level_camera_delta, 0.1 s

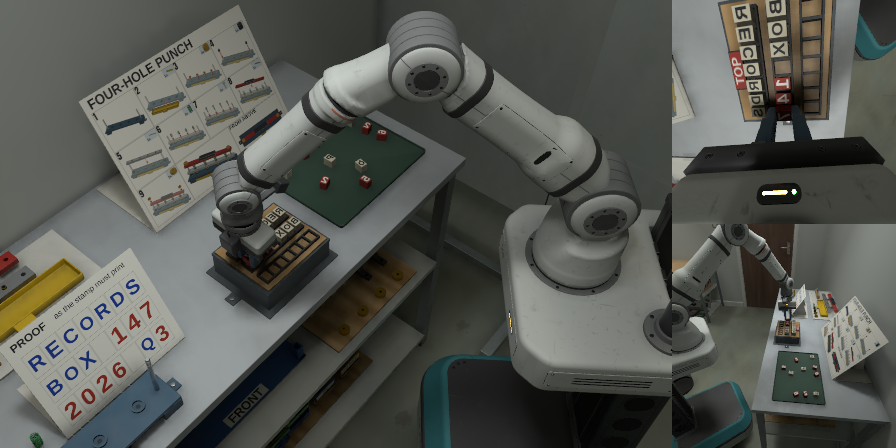R -150 1096 880, 0 98 18, 77 11 -63, 21. Base. Camera 1948, 1 75 66, 100 -1 0

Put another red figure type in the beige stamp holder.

R501503498500500500479 B500500500
